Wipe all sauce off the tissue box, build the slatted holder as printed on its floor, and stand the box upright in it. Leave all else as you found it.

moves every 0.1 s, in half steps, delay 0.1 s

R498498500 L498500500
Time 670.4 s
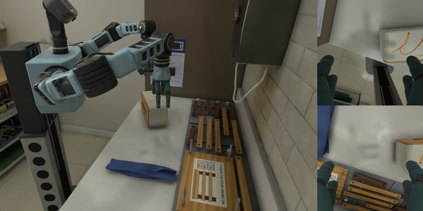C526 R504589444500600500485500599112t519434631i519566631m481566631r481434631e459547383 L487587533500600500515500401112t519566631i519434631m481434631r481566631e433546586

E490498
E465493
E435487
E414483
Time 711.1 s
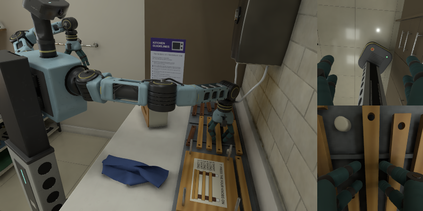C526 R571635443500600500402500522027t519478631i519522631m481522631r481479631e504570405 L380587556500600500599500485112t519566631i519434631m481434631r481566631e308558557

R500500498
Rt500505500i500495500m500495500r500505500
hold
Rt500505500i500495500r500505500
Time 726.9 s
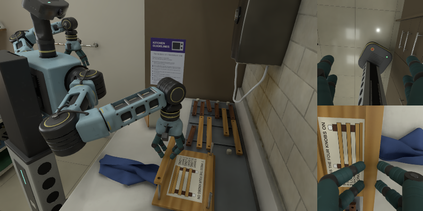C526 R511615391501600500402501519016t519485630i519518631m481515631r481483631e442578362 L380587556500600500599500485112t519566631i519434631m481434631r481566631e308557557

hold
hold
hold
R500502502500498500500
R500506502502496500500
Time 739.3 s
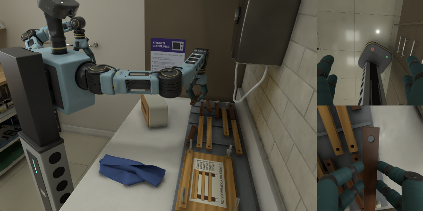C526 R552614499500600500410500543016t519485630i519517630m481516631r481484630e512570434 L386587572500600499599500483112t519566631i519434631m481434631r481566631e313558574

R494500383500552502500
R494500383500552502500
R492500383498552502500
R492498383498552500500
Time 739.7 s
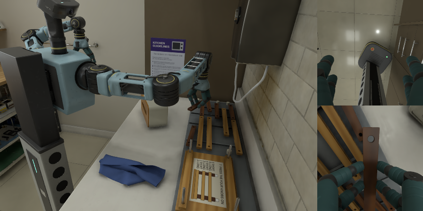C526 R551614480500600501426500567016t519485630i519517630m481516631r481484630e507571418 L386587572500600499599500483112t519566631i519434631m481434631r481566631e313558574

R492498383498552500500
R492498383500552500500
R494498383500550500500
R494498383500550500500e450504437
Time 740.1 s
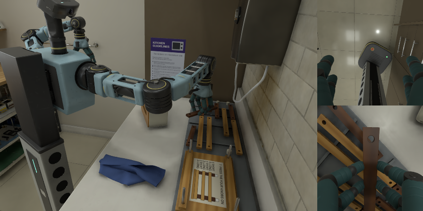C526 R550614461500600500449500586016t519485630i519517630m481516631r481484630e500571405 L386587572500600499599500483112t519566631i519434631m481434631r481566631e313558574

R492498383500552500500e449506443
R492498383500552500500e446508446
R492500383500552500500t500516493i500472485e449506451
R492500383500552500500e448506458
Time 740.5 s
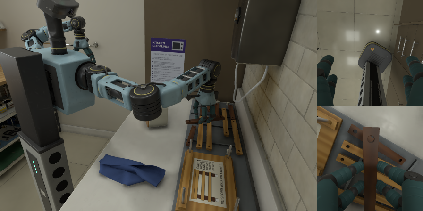C526 R550614443500600501475499597016t519485630i519517630m481516631r481484630e491572395 L386587572500600500599500483112t519566631i519434631m481434631r481566631e313558574

R492498383500552500500
R492498383500552500500
R492502395498544500500
R493508420498534500500
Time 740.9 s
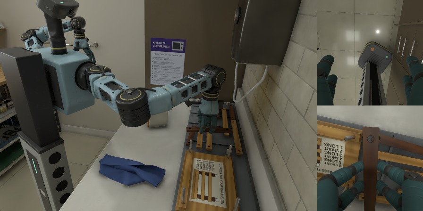C526 R549614424501600501504499600016t519485630i519516630m481516631r481484630e482573388 L386587572500600500599500483112t519566631i519434631m481434631r481566631e314558574

R495508448498522500500
R497506474
hold
hold
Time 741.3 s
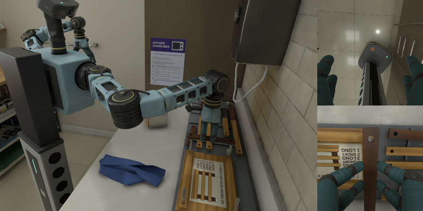C526 R549615413500600501519499598016t519485630i519516630m481516631r481484630e478572386 L386587571500600500599500483112t519566631i519434631m481434631r481566631e314558574

hold
hold
R500502500500500498500
R500506502
R500510502
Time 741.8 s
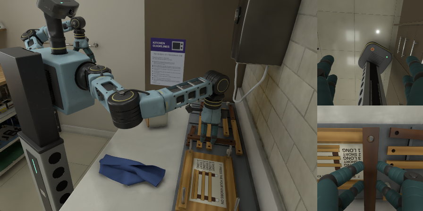C526 R549616413501600500520500598016t519485630i519516630m481516631r481484630e478572386 L386587572500600500599500483112t519566631i519434631m481434631r481566631e314558574

R500512500500500498500
R500512500
R498514500
R498512500
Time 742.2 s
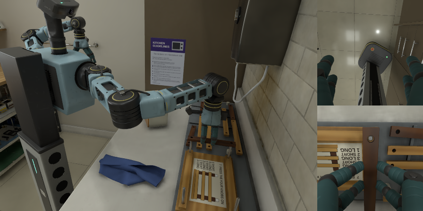C526 R549618413501600500520500598016t519485630i519516630m481516631r481484630e478572385 L386587572500600500599500483112t519566631i519434631m481434631r481566631e314558574

R498512500
hold
hold
hold
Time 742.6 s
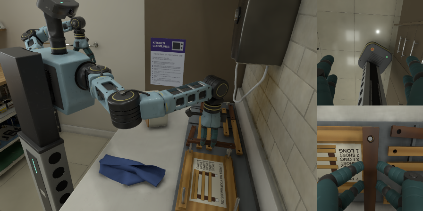C526 R549620413502600500520500598016t519485630i519516630m481516631r481484630e478572385 L386587572500600500599500483112t519566631i519434631m481434631r481566631e314558574

R496500499
Rt500516494m500470483r500529484e496508503
hold
hold
hold
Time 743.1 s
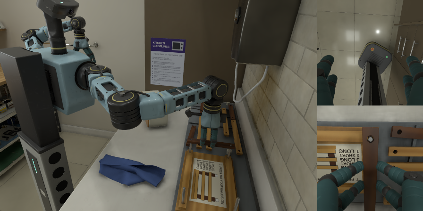C526 R549620413501600500520500598016t519484630i519516630m481515631r481484630e477573385 L386587572500600500599500483112t519566631i519434631m481434631r481566631e314557574

Rt500516494i500474486m500472484r500528485
R498508500
R498526500t500515494i500475487m500473485r500527486
R498544500
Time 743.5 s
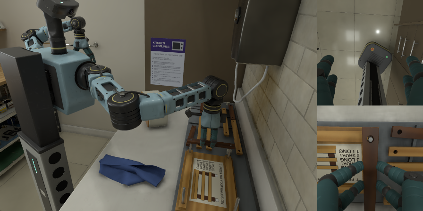C526 R549620413502600500520500598016t519484630i519516630m481515631r481484631e477573385 L386587572500600500599500483112t519566631i519434631m481434631r481566631e314557574

R498556500
R498554500
R498546498
R496534499t500507497i500487495m500486494r500514494
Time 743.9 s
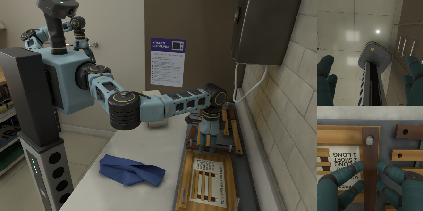C526 R549628413501600500520500598016t519484630i519516630m481515631r481484631e477573385 L386587572500600500599500483112t519566631i519434631m481434631r481566631e314557574

Rt500501500i500501500m500500501r500501500
Rt500498500i500502500m500502500r500498500
Rt500497500i500503500m500503500r500497500
hold
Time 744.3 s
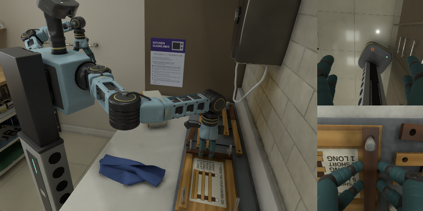C526 R549633413502600500520500598019t519483631i519518630m481517632r481482631e477573385 L386587572500600500599500483112t519566631i519434631m481434631r481566631e314557574

hold
Rt500499500m500502500r500499500
Rt500498500i500501500m500502500r500499500
R498484500i500501501m500502500r500499500
R499458504t500499501i500501501r500499500e502504502
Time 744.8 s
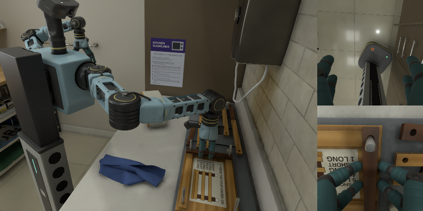C526 R549633413501600500520500598024t519480630i519520630m481520631r481480631e477574385 L386587572500600500599500483112t519566631i519434631m481434631r481566631e314557574

R502446518502492500500i500501501m500501500
R505450542500480500500i500501500
R508468568500468500500
R511482590500458500500
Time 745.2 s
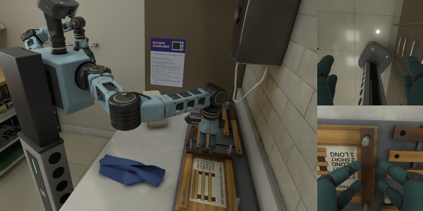C526 R550626416502600500516499599026t519479631i519521631m481521631r481479631e478574386 L386587571500600500599500483112t519566631i519434631m481434631r481566631e314557574

R513492603500452500500
R515496609500448500500
R513498612500448500500
R513498612500448500500
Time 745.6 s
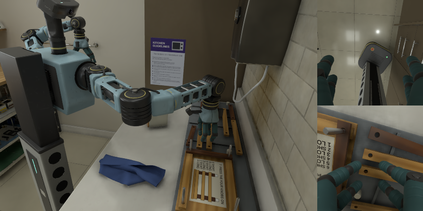C526 R552624431501600500491500600027t519479631i519522631m481522631r481479631e486573391 L386587572500600500599500483112t519566631i519434631m481434631r481566631e314557574

R513498612500448500500
R513498612500448500500
R513498612502448500500
R513498612502448500500
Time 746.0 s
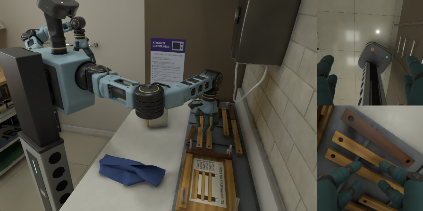C526 R554624449501600500463500593027t519479631i519522631m481522631r481479631e495572400 L386587572500600500599500483112t519566631i519434631m481434631r481566631e313557574

R513498612502448500500
R513498612500448498500
R515498611500448498500
R516498613500448498500e542494591 Le500500500
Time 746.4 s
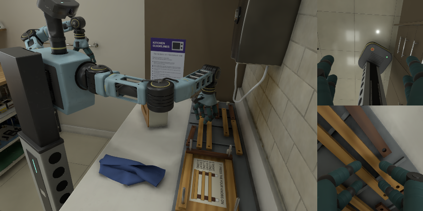C526 R557624467500600500438500578027t519479631i519522631m481522631r481479631e504572412 L386587572500600500599500483112t519566631i519434631m481434631r481566631e313558574

R514498614500448500500
R513496612500448500500
R513496612500448500500
R513498612502448498500
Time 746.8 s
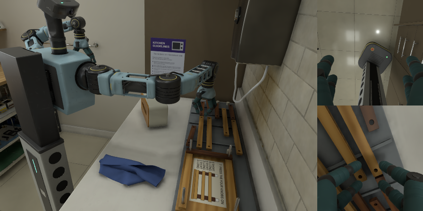C526 R560624486500600500418500557027t519479631i519522631m481522631r481479631e510571427 L386587572500600500599500483112t519566631i519434631m481434631r481566631e313558574

R514498605502452498500
R511498594502456498500
R507498574500464498500
R505498552500474498500
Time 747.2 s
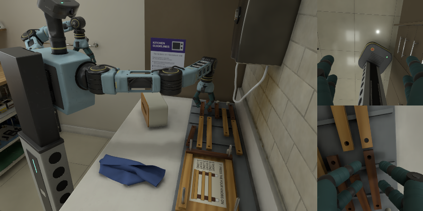C526 R562624503500600500405500533027t519479631i519522631m481522631r481479631e513571444 L386587572500600500599500483112t519566631i519434631m481434631r481566631e313558574

R503498532
R501498516502492500500
hold
hold
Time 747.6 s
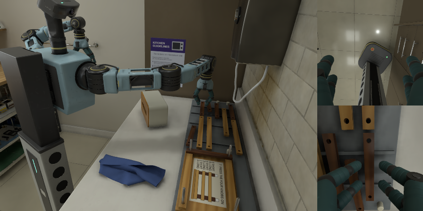C526 R563624510500600500402500522027t519479631i519522631m481522631r481479631e512571452 L385587572500600500599500483112t519566631i519434631m481434631r481566631e313558574

hold
hold
R494512481
R491524467498502500500
R489534459
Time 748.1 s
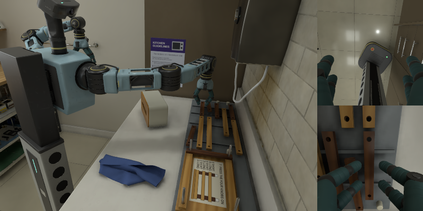C526 R563624510500600501402500521027t519479631i519522631m481522631r481479631e512571452 L385587572500600500599500483112t519566631i519434631m481434631r481566631e313558574

R490534463
R492534473
R495532485
R494526493
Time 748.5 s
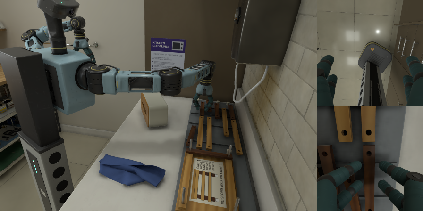C526 R562630504500600500402500522027t519479631i519522631m481522631r481479631e513573446 L386587572500600500599500483112t519566631i519434631m481434631r481566631e313558574

R491520498
R488516501
R488514501
hold
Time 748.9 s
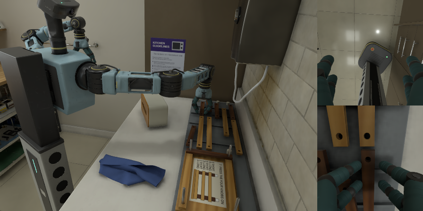C526 R561634504500600500402500522027t519479631i519522631m481522631r481479631e513575444 L386587572500600500599500483112t519566631i519434631m481434631r481566631e313558574

hold
hold
Rt500506500i500495500m500495500r500504500
hold
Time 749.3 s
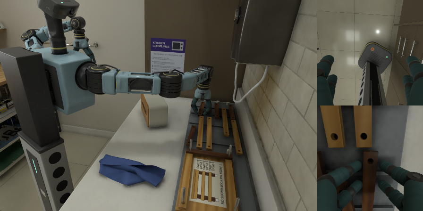C526 R560635504500600500402500522027t519479631i519522631m481522631r481479631e513575444 L386587572500600500599500483112t519566631i519434631m481434631r481566631e313558574

Ri500495500m500495500r500504500
Rt500504498i500495498m500495498r500505498
Rt500511495i500483493m500484493r500516494
Rt500517492i500474488m500475488r500525489
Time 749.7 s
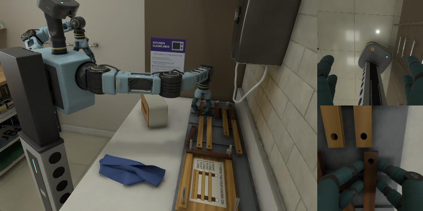C526 R560635504500600500402500522019t519484631i519519631m481517631r481482631e513575444 L386587572500600500599500483112t519566631i519434631m481434631r481566631e313558574

Rt500515493i500476489m500477489r500523490
Rt500516493i500474488m500476488r500524489
Ri500474487
Rt500516493i500473487m500474487r500524488
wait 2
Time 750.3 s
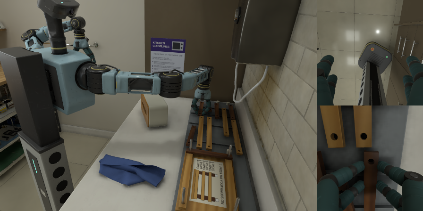C526 R560635504500600500402500522016t519485630i519517630m481516630r481484630e513575444 L386587572500600500599500483112t519566631i519434631m481434631r481566631e313558574

R498474498m500475487
R498446498
R495416497
R494398491500502498500
R490398471
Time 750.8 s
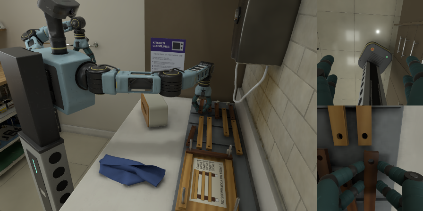C526 R560629504500600500402500522016t519485630i519517630m481516630r481484630e513573444 L386587572500600500599500483112t519566631i519434631m481434631r481566631e313558574

R485410448500506500500
R483436428500518500500
R480460414500530500500
R476480395500538500500
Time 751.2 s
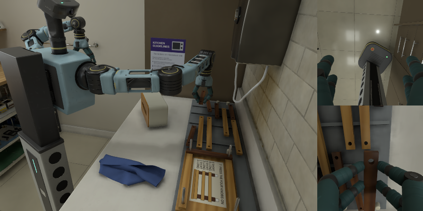C526 R559614498501600500403501525016t519485630i519517630m481516630r481484630e512569437 L385587572500600499599500483112t519566631i519434631m481434631r481566631e313558574

R470492377500542502500
R467498364500544502500
R464500358498544502500
R464500356498544502500
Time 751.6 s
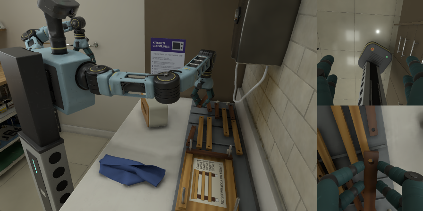C526 R555612480501600500411501545016t519485630i519517630m481516630r481484630e508570420 L386587572500600499599500483112t519566631i519434631m481434631r481566631e313558574

R464500358498544502500
R464500358500544502500e429516405 Le502500502
R464500358500542500500e424520412
R464500356500542500500
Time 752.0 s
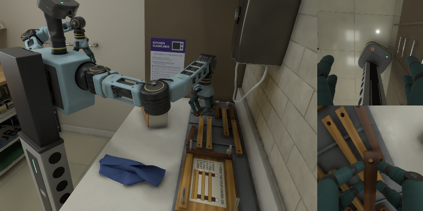C526 R550612457501600500424500565016t519485630i519517630m481516630r481484630e498572403 L386587572500600499599500483112t519566631i519434631m481434631r481566631e313558574

R464502356500542502500
R464502356498544502500
R464500358498544502500e412492439
R466500358498544500500e411478445
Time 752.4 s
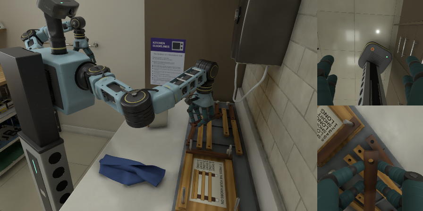C526 R545612434501600501442500581016t519485630i519517630m481516630r481484630e484575390 L386587571500600500599500483112t519566631i519434631m481434631r481566631e314558574

R466498358500544500500e409462454 Le500498500
R464496356500542500500
R464496356498542500500
R464496358498542500500
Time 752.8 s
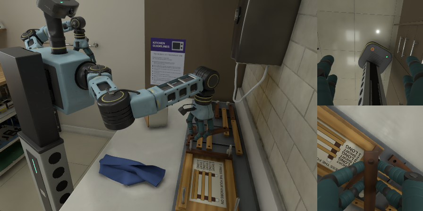C526 R540612412500600501463499593016t519485630i519517630m481516630r481484630e470571382 L386587572500600500599500483112t519566631i519434631m481434631r481566631e314557574

R466498358498542500500
R466498358498544500500e446500487
R464498358500544500500e453504489
R465500360500544500500e464502493
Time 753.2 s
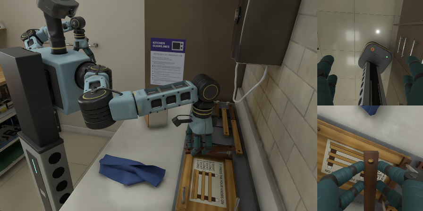C526 R534612389500600501486499599016t519485630i519517630m481516630r481484630e459569378 L386587571500600500599500483112t519566631i519434631m481434631r481566631e314557574

R465500362498542500500e473496496
R469500374498540500500e481498498
R474500393498536498500
R480512423498524498500
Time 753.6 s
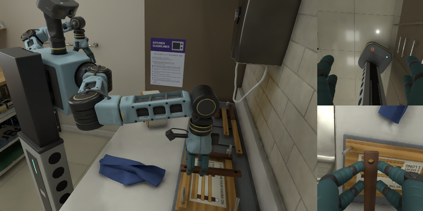C526 R529612367500600501509499600016t519485630i519517630m481516630r481484630e455569377 L385587571500600500599500483112t519566631i519434631m481434631r481566631e314558574

R487524450498514500500
R493520475
R498512490
hold
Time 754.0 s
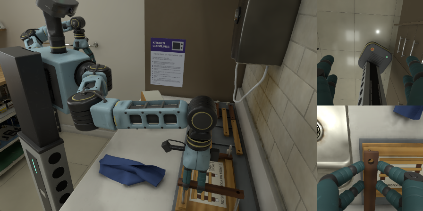C526 R527615356500600501520499598016t519485630i519517630m481516630r481484630e454570377 L385587571500600500599500483112t519566631i519434631m481434631r481566631e313557574

hold
Rt500515494i500473486r500525488
hold
hold
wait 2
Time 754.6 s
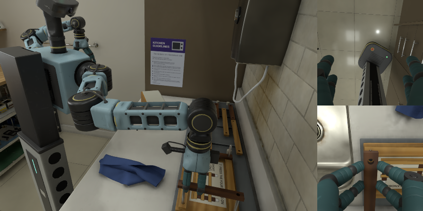C526 R527615356500600500521500598016t519485630i519517630m481516630r481484630e454570377 L386587571500600500599500483112t519566631i519434631m481434631r481566631e313557574

R498498502
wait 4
R502502500500498498500
R504506499499496496500
R504508499
R502510500
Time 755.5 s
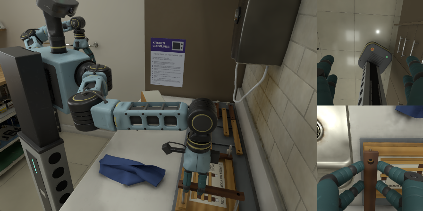C526 R527616356501600500520500598016t519485630i519517630m481516630r481484630e454570377 L386587571500600500599500483112t519566631i519434631m481434631r481566631e313557574

R500512500
R498512500
R498512500
R498512500
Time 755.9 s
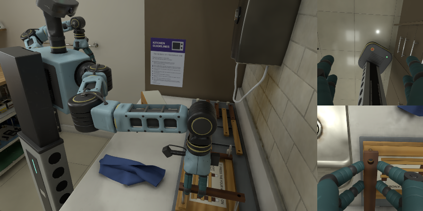C526 R528618356502600500519500598016t519485630i519517630m481516630r481484630e454571377 L386587571500600500599500483112t519566631i519434631m481434631r481566631e313557574

hold
hold
hold
hold
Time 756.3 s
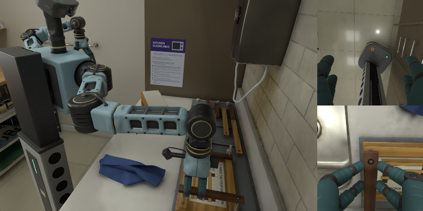C526 R528619356502600500519500598016t519485630i519517630m481516630r481484630e454571377 L386587571500600500599500483112t519566631i519434631m481434631r481566631e313557574

R498518502
R498538502
R496554501500500502500
R496558501e500524500
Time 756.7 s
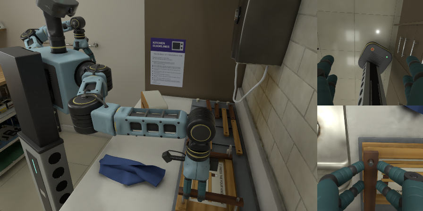C526 R528623356502600500519500598016t519485630i519517630m481516630r481484630e454572377 L385587571500600500599500483112t519566631i519434631m481434631r481566631e313557574

R498552500e500526502
R498542502t500511496i500479491m500481492r500519492
R498526502t500504499i500493498m500493498r500507498
Rt500499500i500501500m500501500r500499500
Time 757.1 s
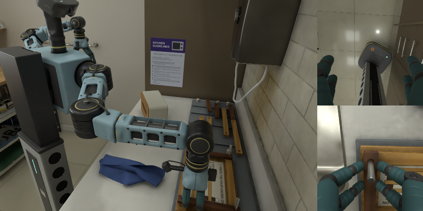C526 R528631356501600500519499598016t519485630i519517630m481516630r481484630e454576377 L386587571500600500599500483112t519566631i519434631m481434631r481566631e313557574

Rt500497500i500503500m500503500r500497500
Rt500497500i500504500m500504500r500497500
hold
hold
